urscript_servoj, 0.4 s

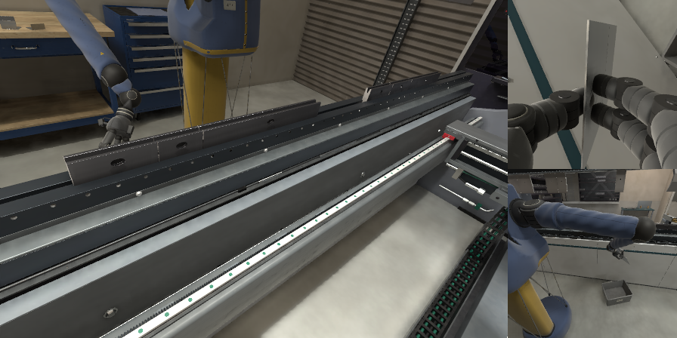R joints 106 98 -146 112 -11 -54 -57, 543 -825 781, 50 -57 -65, -42 50 -76, 0, tips 0 -10 176, 15 8 177, -15 8 177. Torso joints 722. Camera 1450 -978 1421, -57 57 -60, 62 77 14
servoj([1.8472, 1.7090, -2.5424, 1.9617, -0.1896, -0.9422, -0.9945])
rq_move(255)
set_thumb([0.000, -0.010, 0.176])
set_index([0.015, 0.008, 0.177])
set_middle([-0.015, 0.008, 0.177])
set_torso([0.722])

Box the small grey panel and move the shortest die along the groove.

servoj([1.6205, 1.4746, -2.5724, 1.8247, -0.1120, -0.9987, -0.6770])
set_thumb([0.000, 0.016, 0.160])
set_index([0.015, -0.012, 0.167])
set_middle([-0.015, -0.012, 0.167])
